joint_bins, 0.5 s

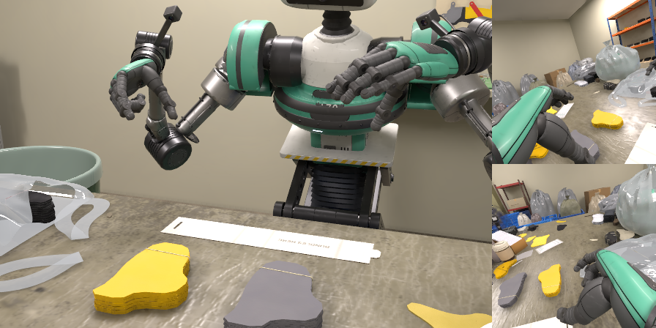R joints 35 37 14 135 48 -83 66, 549 -240 195, 42 63 -65, 88 -45 13, 47, tips 15 4 124, 16 89 125, 6 44 74, -10 40 67, -21 39 59. L joints 60 33 -9 112 74 -70 9, 595 114 235, 21 -61 -77, -73 42 -54, 96, tips 15 12 123, 21 -106 124, 4 -106 125, -13 -107 122, -28 -104 102. Torso joints 107. Base. Camera 1303 198 365, -90 -32 -29, -33 94 -1

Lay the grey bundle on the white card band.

124 129 124 118 144 135 105 125 128 128 128 128 128 128 128 128 128 128 128 128 128 128 128 160 113 83 99 107 131 70 255 128 128 128 128 128 128 128 128 128 128 128 128 128 128 128 128 128 128 128
